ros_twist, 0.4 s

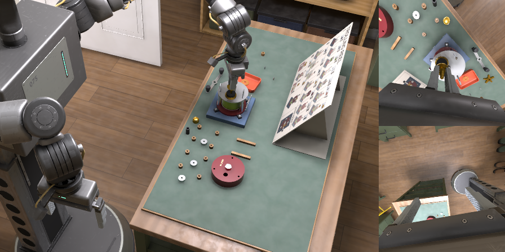R 440 -371 458, 0 0 -100, -99 -10 0, 110. L 552 430 175, 0 0 -100, -53 85 0, 15. Base. Camera 868 -813 1418, -23 61 -76, 93 37 2

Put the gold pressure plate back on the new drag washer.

right_twist: {linear: {x: 0.000, y: 0.000, z: 0.000}, angular: {x: 0.00, y: 0.00, z: 0.00}}
right_gripper: {position: 0.110}
left_twist: {linear: {x: 0.001, y: 0.000, z: -0.051}, angular: {x: 0.00, y: 0.00, z: 0.00}}
left_gripper: {position: 0.009}
cmd_vel: {linear: {x: 0.000, y: 0.000}, angular: {z: 0.000}}
